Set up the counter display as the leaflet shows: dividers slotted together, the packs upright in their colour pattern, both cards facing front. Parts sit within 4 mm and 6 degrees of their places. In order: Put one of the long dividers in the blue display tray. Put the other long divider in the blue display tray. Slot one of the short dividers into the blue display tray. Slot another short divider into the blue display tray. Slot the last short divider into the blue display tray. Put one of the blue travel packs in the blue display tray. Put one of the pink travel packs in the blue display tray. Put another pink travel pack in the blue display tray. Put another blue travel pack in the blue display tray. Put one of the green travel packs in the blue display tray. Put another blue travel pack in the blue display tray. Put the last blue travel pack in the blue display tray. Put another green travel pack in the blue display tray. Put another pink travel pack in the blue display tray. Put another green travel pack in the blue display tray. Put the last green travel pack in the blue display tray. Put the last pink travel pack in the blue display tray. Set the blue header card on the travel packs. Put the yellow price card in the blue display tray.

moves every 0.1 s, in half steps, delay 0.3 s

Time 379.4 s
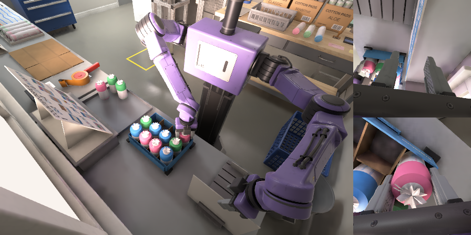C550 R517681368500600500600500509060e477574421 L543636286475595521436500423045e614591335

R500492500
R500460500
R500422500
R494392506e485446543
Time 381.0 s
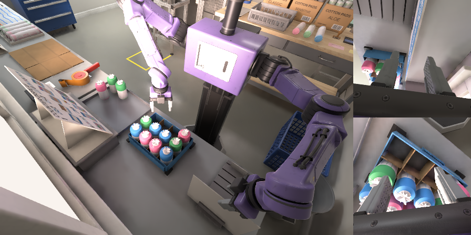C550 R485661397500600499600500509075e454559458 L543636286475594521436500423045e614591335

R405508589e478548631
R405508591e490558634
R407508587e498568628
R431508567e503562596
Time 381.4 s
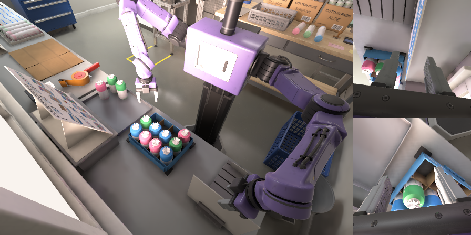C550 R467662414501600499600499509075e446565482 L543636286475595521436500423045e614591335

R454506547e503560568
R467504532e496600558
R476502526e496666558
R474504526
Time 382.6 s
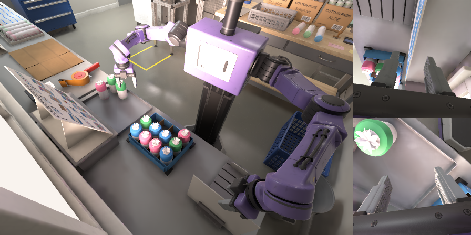C550 R437664442500600499600500509075e453625523 L543636286475594521436500423045e614591335

R470504530e508508503
Re502502500
hold
hold
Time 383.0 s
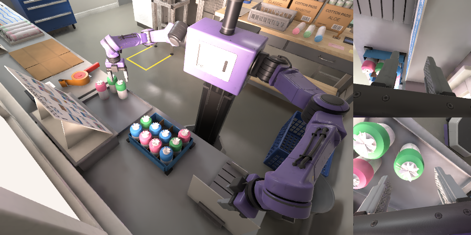C550 R422665456501600499600500509075e461632528 L543636287475595521436500423045e614591335

R500526500
R500552500e510512501
R500566500
R500564502
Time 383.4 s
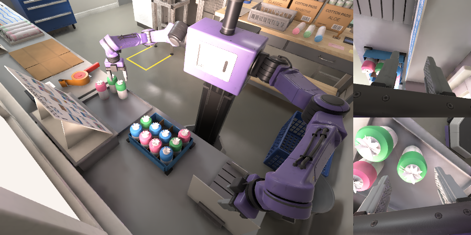C550 R420666457500600500600500509075e461632528 L543636286475595521436500423045e614591335

R500550500
R500534500
R500518500
hold
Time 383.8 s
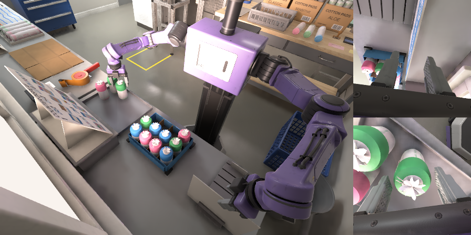C550 R420676457500600500600500509075e463636528 L543636286475595521436500423045e614591335

hold
R500498500500500500481
hold
hold
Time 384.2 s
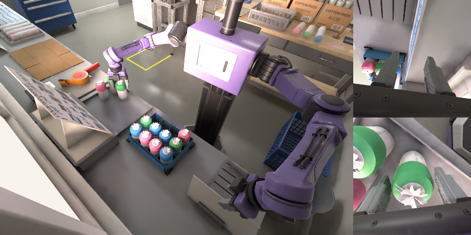C550 R420681457500600500600500509075e465638528 L543636286475595521436500423045e614591335

hold
R500494500
R500464500500500500495e490484501
R504432496e480466504
R522418480e470450502
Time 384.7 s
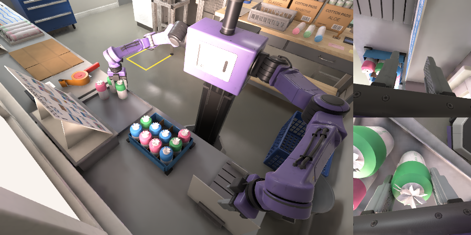C550 R420681457500600500600500509060e465638528 L543636286475595521436500423045e614591335

R543426461e462444495
R565446441e457442487
R580468426e452438478
R586482418e446430468
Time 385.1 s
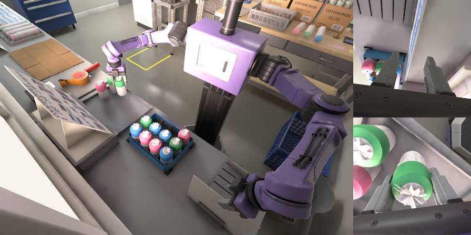C550 R421671456500600499600500509060e462633528 L543636286475595521436500423045e614591335

R589484417
R588484419
R588484419
R586484418
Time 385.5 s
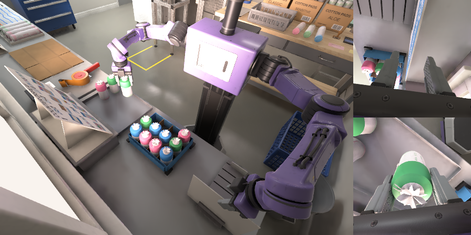C550 R433664445499600500600501509060e453620524 L543636286475595521436500423045e614591335

R586484418
R589484417e489386381
R589486417e499412378
R589486417e509428376
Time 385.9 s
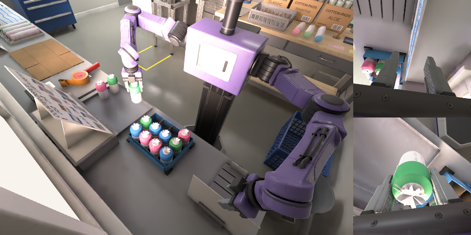C550 R451660428499600501600501509060e442593510 L543636287475595521436500423045e614591335

R589486417e517440379
R589484417e525452382
R589484417e533462386
R589484417e540470391
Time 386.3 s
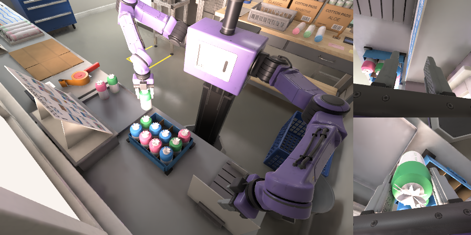C550 R465658415499600501600501509060e442573486 L543636286475595521436500423045e614591335

R588484419e548476393
R589484417e552482400
R586484420e555488406
R573486431e548494423
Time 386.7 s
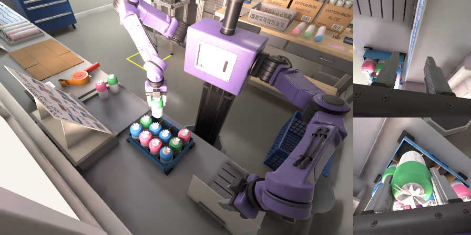C550 R484655397499600501600501509060e448565464 L543636286475595521436500423045e614591335

R556490446e538498443
R533494468e523502468
hold
hold
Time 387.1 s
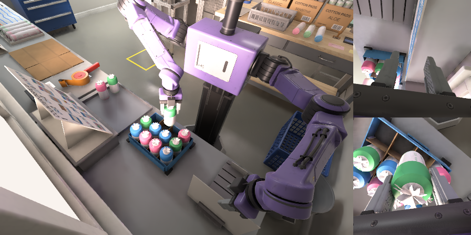C550 R498652384500600501600500509060e458562446 L543636286475595521436500423045e614591335

hold
hold
R500532498
R500566498
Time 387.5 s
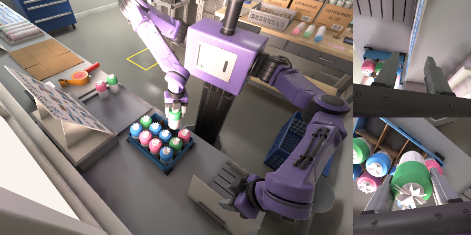C550 R504651379500600500600500509060e461562442 L543636286475595521436500423045e614591335

R500596500e499540464
R498602500e497548462
R498600500e499548462
R500588500e503544466
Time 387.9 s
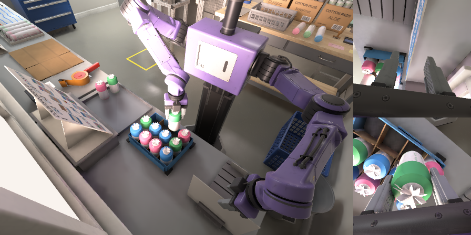C550 R504655379500600500600500509060e461564440 L543636286475595521436500423045e614591335

R500566502e504534474
R500544502e501524484
R500522500
R500508500500500500510
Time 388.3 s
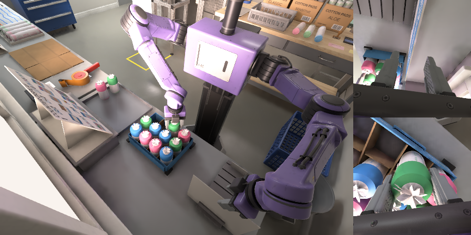C550 R504675378500600500600500509060e461573433 L543636286475595521436500423045e614591335

R500500500500500500507
R500494500
R500464500
R498426502
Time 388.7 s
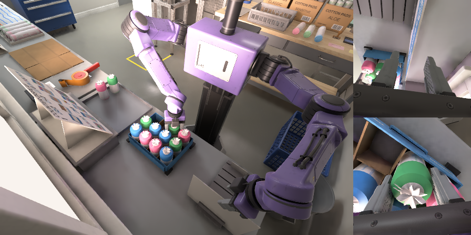C550 R504681379500600500600500509070e461576431 L543636286475595521436500423045e614591335

R496396504e493450544
R489392513500500500508e488452553
R463422535e471464570
R435460561e455480585
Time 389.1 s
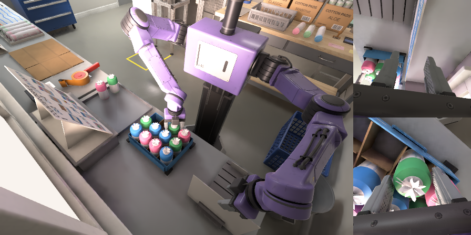C550 R504675378500600500600500509067e461572433 L543636286475595521436500423045e614591335

R416490580e444496598
R407502585e444508606
R407506587e447516610
R407506585e455522615
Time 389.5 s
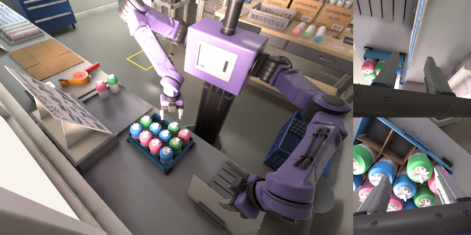C550 R498660384500600499600500509075e456565446 L543636286475594521436500423045e614591335

R409506585e463530620
R409508585e470540624
R409508587e478552629
R409508587e488562629
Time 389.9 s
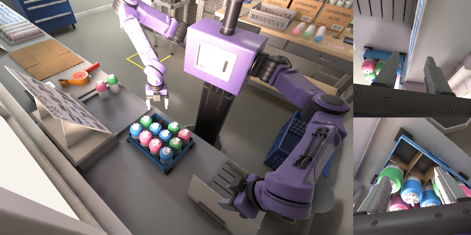C550 R480660400500600499600500509075e446567467 L543636286475595521436500423045e614591335

R409508587e498578630
R409508585e508602627
R409508585e521642622
R411510583e534672605
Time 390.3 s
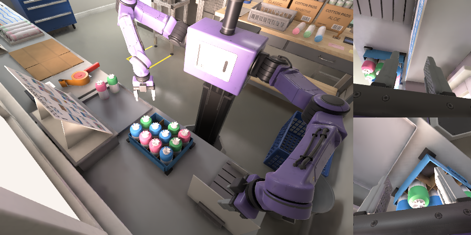C550 R465661414501600499600499509075e441577492 L543636286475595521436500423045e614591335

R411510583e550662584
R409510587
R407510589
R409508589
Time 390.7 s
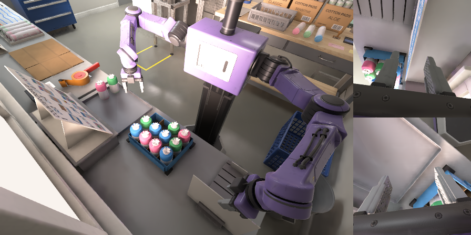C550 R446662431501600498600499510075e445603516 L543636286475595521436500423045e614591335

R407508587e542554523
R407508587e535542517
R407508587e525534508
R411508585e518524505
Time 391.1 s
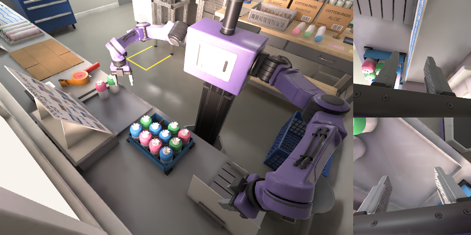C550 R429664447501600499600499509075e455624526 L543636286475595521436500423045e614591335

R424508572e510518501
R441506558e504512496
R465502533
R485500515
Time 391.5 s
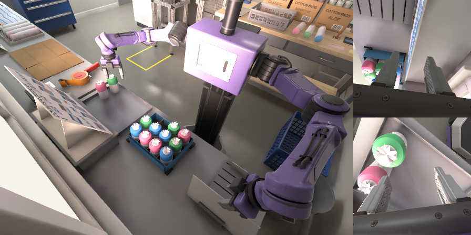C550 R412665463501600499600499509075e461631528 L543636286475595521436500423045e614591335

hold
hold
R500528500e504500504
R500554502e510508505
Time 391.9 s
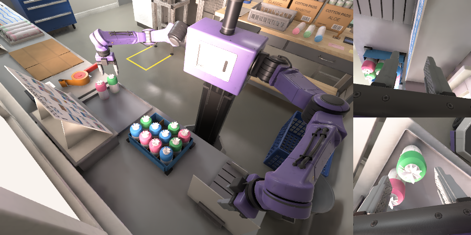C550 R404666471500600499600500509075e462632528 L543636286475595521436500423045e614591335

R500568502e514520501
R498562500e514526497
R498548500e512524495
R500534500
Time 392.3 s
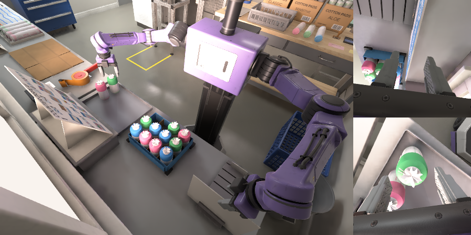C550 R404668470500600500600500509075e462633529 L543636286475595521436500423045e614591335

R502518500
hold
hold
R500500500500500500481
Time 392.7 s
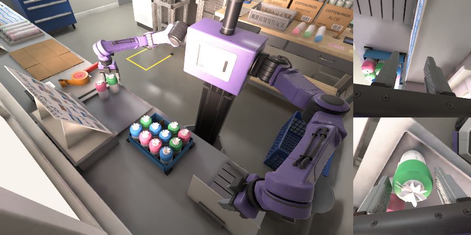C550 R404680471500600500600500509075e464637528 L543636286475595521436500423045e614591335

hold
hold
hold
R500492500500500500495
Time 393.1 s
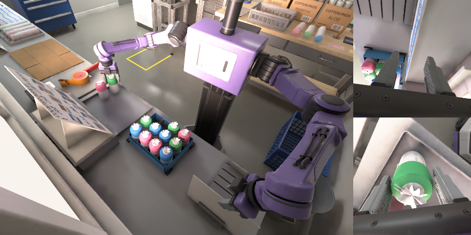C550 R404681471500600500600500509061e465637528 L543636286475595521436500423045e614591335

R500460500
R504426496e483466507
R524414478e481458509
R550424454e480458504
R573448433e478456502
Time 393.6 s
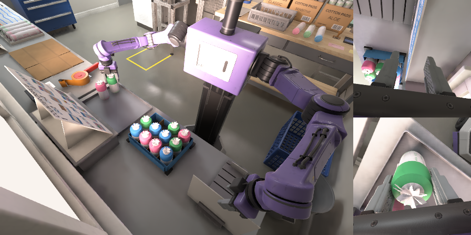C550 R404679471500600500600500509060e464636528 L543636286475595521436500423045e614591335

R584466420e476460498
R591478415e471460490
R593480413e463456481
R595480413e458446475
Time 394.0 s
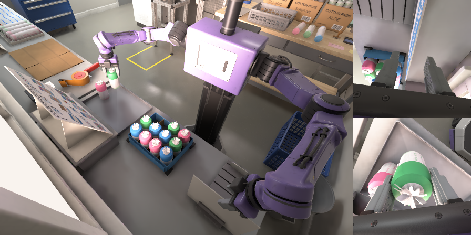C550 R412665464499600500600501509060e461628529 L543636286475595521436500423045e614591335

R595480413e451434462
R593478413
R593480413
R595480413
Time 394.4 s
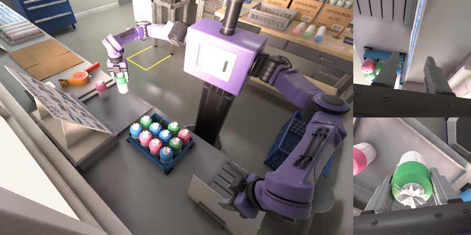C550 R426661450499600500600501509060e454620526 L543636286475595521436500423045e614591335

R593480413
R593480415
R593480413
R595480413
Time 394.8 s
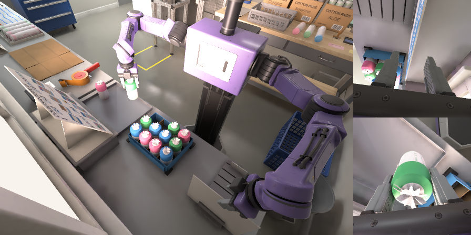C550 R446657431499600501600501509060e444601515 L543636286475595521436500423045e614591335

R595480413e507420376
R595480413e515436377
R593480413e525448380
R593482415e535456382
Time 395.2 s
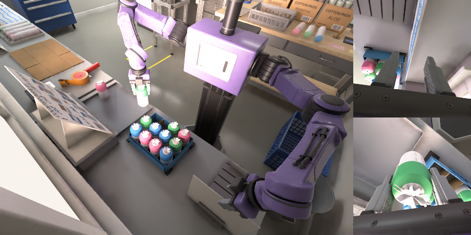C550 R463653415499600501600501509060e440579493 L543636286475595521436500423045e614591335

R588484419e540466391
R571500435e533482412
R548516455e523498438
R524518478e511504467
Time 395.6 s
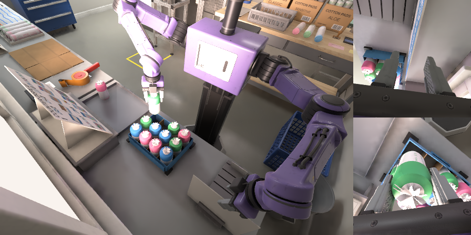C550 R481650399499600501600501509060e445568470 L543636286475595521436500423045e614591335

Re503504488
hold
hold
hold
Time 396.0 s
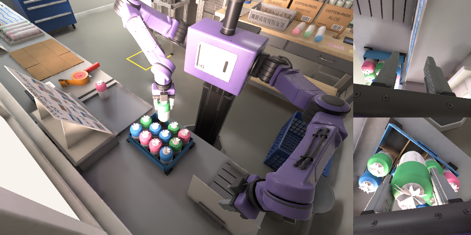C550 R491651390500600501600500510060e450566456 L543636286475595521436500423045e614591335

R500532500
R500568500
R500596502e493540463
R500602500e491546463
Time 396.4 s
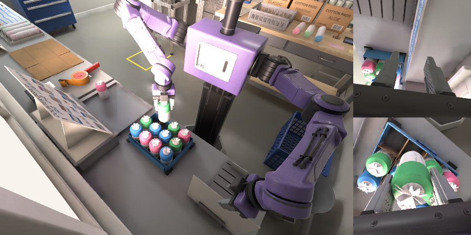C550 R491651389500600500600500509060e450566456 L543636286475595521436500423045e614591335

R500598500e493548463
R502590500e497544466
R500568502e498534476
R500544502e499524484
